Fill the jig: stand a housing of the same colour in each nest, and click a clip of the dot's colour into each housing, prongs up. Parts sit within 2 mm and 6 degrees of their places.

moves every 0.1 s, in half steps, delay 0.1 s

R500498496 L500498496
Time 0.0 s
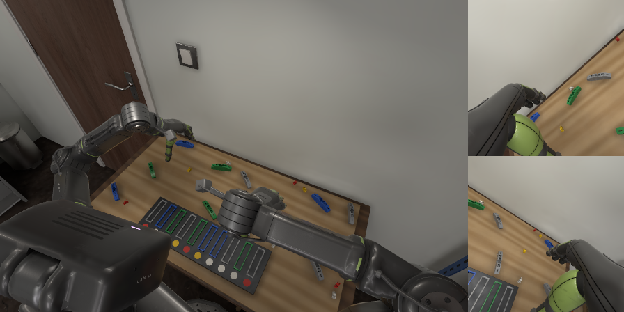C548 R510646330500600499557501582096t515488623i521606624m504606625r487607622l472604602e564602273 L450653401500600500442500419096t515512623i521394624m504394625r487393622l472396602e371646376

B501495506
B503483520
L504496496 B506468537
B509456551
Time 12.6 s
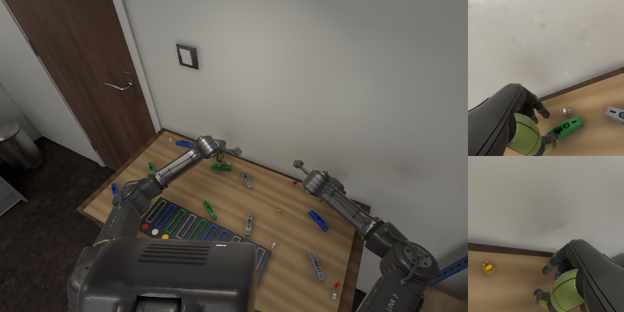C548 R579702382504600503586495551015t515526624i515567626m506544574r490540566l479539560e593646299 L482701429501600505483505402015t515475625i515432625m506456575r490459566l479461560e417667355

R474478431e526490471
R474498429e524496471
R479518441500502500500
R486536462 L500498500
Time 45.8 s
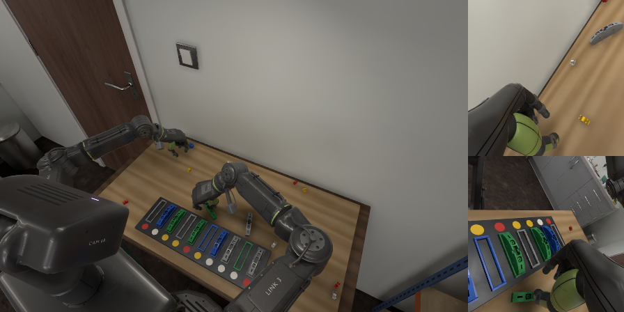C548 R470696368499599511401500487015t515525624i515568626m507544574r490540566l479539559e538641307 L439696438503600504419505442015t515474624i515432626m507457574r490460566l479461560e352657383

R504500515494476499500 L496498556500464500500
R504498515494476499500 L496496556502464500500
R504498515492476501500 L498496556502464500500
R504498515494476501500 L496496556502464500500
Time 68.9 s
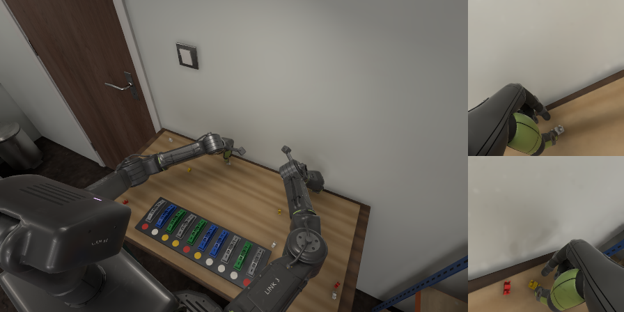C548 R567707398501598518598495521009t515530624i516564626m506544575r490540567l479539559e536647307 L490706436502600505471505405009t515470625i515436626m506456575r490460566l478461560e408670387

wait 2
R496496498 L496498498
hold
L498498498500498500500
hold
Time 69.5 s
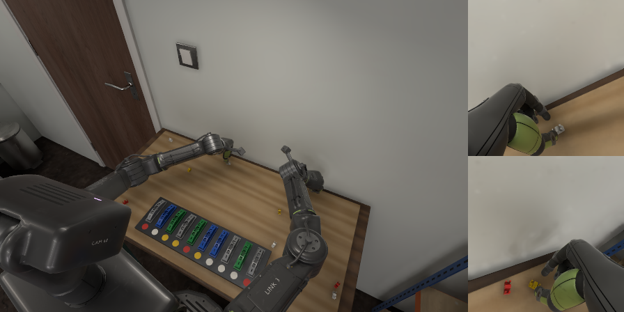C548 R567707398501598518598495521009t515530624i516564626m506544575r490540567l479539559e536647307 L489706436502600505471505405009t515470625i515436626m506456575r490460566l478461560e407670387

hold
R500508498 L498506498
R500516500 L496514496
R500520500 L496520496
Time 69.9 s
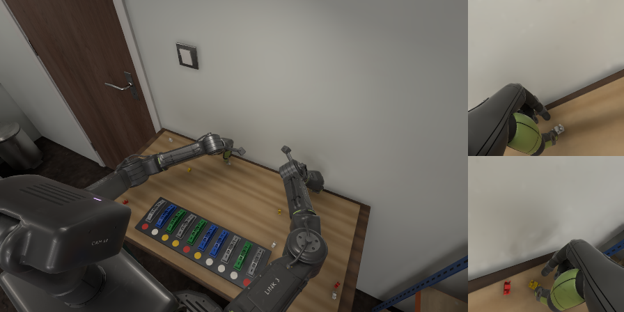C548 R567708398501598518598495521009t515530624i516564626m506544575r490540567l479539559e536647308 L489707436502600505471505404009t515470625i515436626m506456575r490460566l478461560e407671386

R498518500t500505500i500494500 L498518498t500494500i501506500
R498514498 L500512498
R498506498t500505500i500494500 L500506498t500494500i501506500
R500502496t500505500i501494500 Lt500495500i501506500
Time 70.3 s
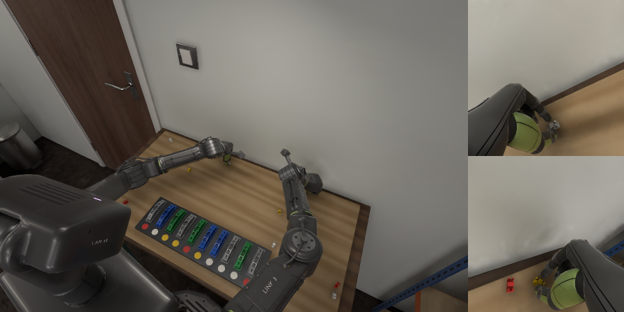C548 R567712399501598518598495521003t515533624i516560626m506544575r490540567l479539559e534650309 L489711436501600505471505404003t515466625i516440626m506456575r490460566l478461560e407672385

Rt500504500i501494500 Lt500495500i501506500
Rt500501499i501497499 Lt500497499i500504499m500500499r500500499l501500499
Rt500505498i501493497m500500498r500500498l500500499 Lt501493497i501508496m500500497r500500497l501500498
Rt501508497i501492496m500500497r500500497l500500497 Lt501492497l501500497
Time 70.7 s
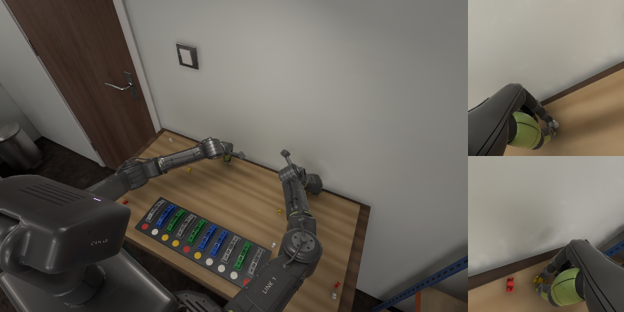C548 R567712399501598518598495521000t515535625i516556627m506544575r490540567l479539559e534650309 L489712436502600505471505404000t515464625i516443627m506456574r490460566l479461560e407673385

Rm500500497 Lt501490497i501509497m500500497r500500497
Ri501493498m500500497r500500497l501500498 Lm500500497r500500497l500500497
Rm500500497r500500497l501501498 Lm500500497r500500497
Rm500500497r500500497l500500498
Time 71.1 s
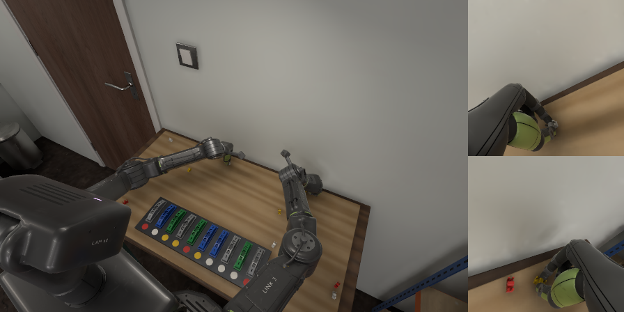C548 R567713399501598518598495521000t515536624i516556625m506544571r490540563l479539556e534650309 L489712436501600505471505404000t515463624i516444626m506456570r490460562l479461556e407673385

Lm500500497r500499497l501499498
R498484498m500500497r500501497l500500498 L498486498
R498462498 L498464498
R493442495502496500500 L496442496500506498500m500500497r499499499l500499499
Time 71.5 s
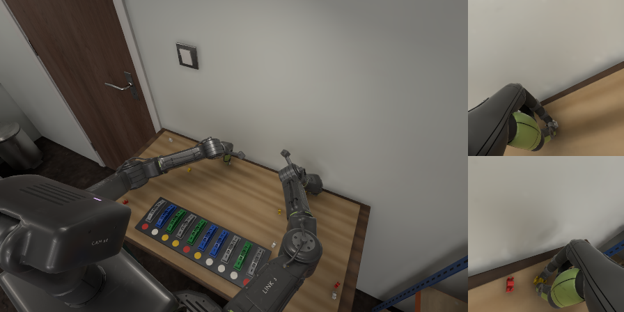C548 R567712399501598518598495521000t515536624i516556626m506544568r491540560l479540554e535649308 L489711436501600505471505404000t515463625i516444626m506456567r491460559l479460554e407672385

R483432488502484500500m500501498r499501499l500501499e535460472 L491432487500512498500
R472438481504474498500 L482440478502518496500
R461458473506468499500 L473460469502524496500r500499499l500500499
R451476470506464501500 L468478464502526496500
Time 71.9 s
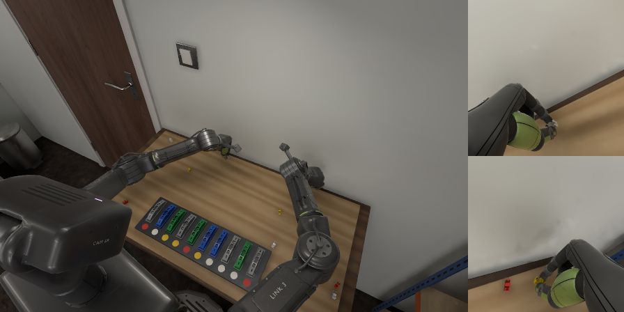C548 R564699397500598520595494531000t515536624i516556626m506545565r490541558l479541553e542642302 L487699434504600506464507407000t515463625i516444626m506456564r490459558l479459553e402670388

R447490470504462500500 L466492460500528496500e437500501
R447498470504462500500 L466498460500528496500
R445500470506462501500 L466498460502526496500
R445498468506462501500 L467500458501526494500
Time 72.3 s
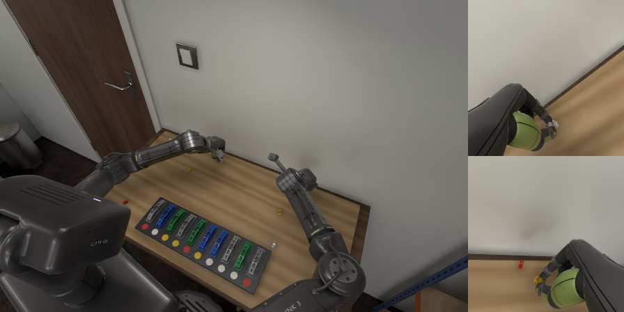C548 R552696391494597522582492556000t515536624i516556626m506545565r490541558l478541552e550641290 L480696426508599506446510417000t515463625i516444626m506456564r490458558l478459552e388670388

R447496468506462499500 L467498458501528494500
R447498468506462499500 L464498460502528496500
R447500468506462501500 L466498460502526496500
R447498468504462500500e512492465 L466498460500526496500
